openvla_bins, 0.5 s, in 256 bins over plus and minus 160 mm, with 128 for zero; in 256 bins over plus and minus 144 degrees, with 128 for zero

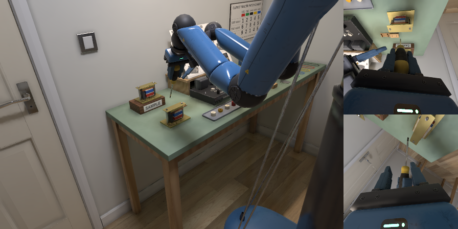R 31 -186 975, -65 75 12, 75 66 -6, 50. L 11 -166 924, -13 57 81, -91 25 -33, 30. Base. Camera 538, -7 -88 -47

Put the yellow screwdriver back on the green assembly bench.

125 132 129 128 128 128 136 106 138 131 142 115 113 0 128 128 128
